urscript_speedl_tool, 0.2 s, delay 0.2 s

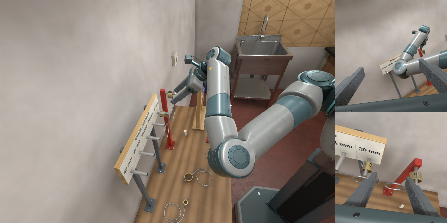R -6 440 609, -62 74 26, 23 -14 96, 67. L 399 219 30, -80 7 60, 60 22 77, 128. Camera 973, -6 66 75, 100 10 0

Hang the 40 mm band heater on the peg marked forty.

speedl(in_tool([-0.023, 0.125, 0.061, 0.14, 0.01, 0.13]), a=5) # right
rq_move(121) # right
speedl(in_tool([0.001, 0.002, -0.006, 0.00, 0.00, 0.00]), a=5) # left
rq_move(0) # left
